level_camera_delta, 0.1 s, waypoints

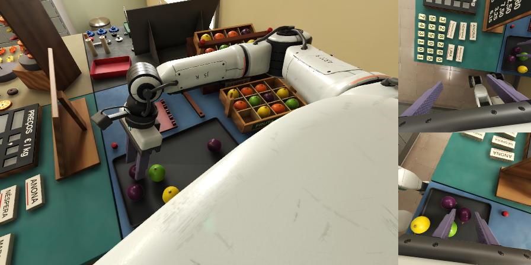R -178 462 240, -28 94 -20, -59 0 81, 52. L -381 235 -23, 0 100 0, 74 0 67, 128. Base. Head -42 52. Camera 515, 0 79 62, 100 0 0

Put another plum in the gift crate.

R500510500500502499500 L501501500 B500500500 E501500
